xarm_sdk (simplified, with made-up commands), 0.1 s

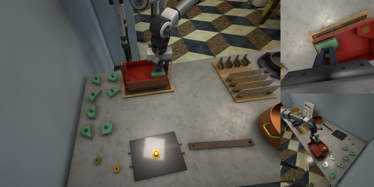R 611 39 140, 0 -1 -100, -12 -99 1, 14. Base. Camera 1078 -57 623, -56 -2 -83, 9 99 -9
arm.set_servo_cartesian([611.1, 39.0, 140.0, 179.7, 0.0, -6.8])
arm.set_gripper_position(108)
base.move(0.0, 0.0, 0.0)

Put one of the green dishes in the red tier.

arm.set_servo_cartesian([612.0, 38.8, 134.0, 179.7, -0.1, -6.8])
arm.set_gripper_position(0)
base.move(0.2, 0.2, 0.0)
